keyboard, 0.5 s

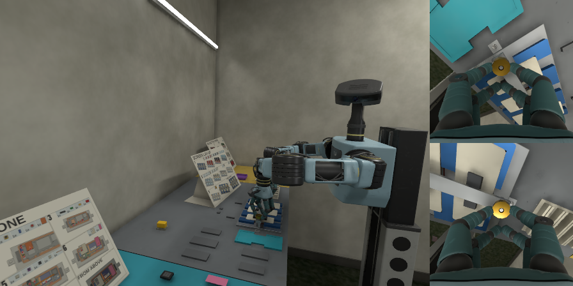R 312 455 1238, 0 100 0, -6 0 100, 23, tips 18 -19 131, 19 20 131, -19 7 127, -19 -7 127. L 217 457 973, 0 100 0, -64 0 77, 22, tips 19 19 131, 19 -20 131, -19 -7 127, -19 8 127. Base. Camera 521, 0 15 99, 100 -2 0

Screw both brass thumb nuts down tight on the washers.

R> d1 f1 w2 q10 z11 thumb 0 -15 3 index 0 19 5 middle 0 10 2 ring 0 -10 2 L> a2 f1 w3 q10 z12 thumb 0 16 4 index 0 -21 5 middle 0 -10 3 ring 0 10 3
